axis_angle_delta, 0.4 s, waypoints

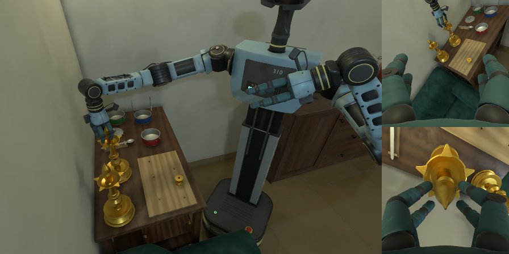R 544 -530 265, 0 1 -100, 28 96 1, 38, tips 18 -27 131, 19 27 131, -19 27 131, -19 -26 131. L 426 48 571, 19 -83 -53, -91 6 -42, 112, tips 19 66 131, 19 -66 131, -19 -66 131, -19 66 131. Base. Camera 980 155 867, -69 -40 -60, -52 86 2

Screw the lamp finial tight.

right position: -0.5 1.8 -0.4; rotation: 0.00 0.00 1.00 57.1; gripper: 3.8; thumb: 0.0 -0.1 0.0; index: 0.0 0.0 0.0; middle: 0.0 0.0 0.0; ring: 0.0 0.0 0.0
left position: -0.1 0.0 0.0; rotation: -0.57 -0.77 -0.27 0.1
base: 0.0 0.0 0.0
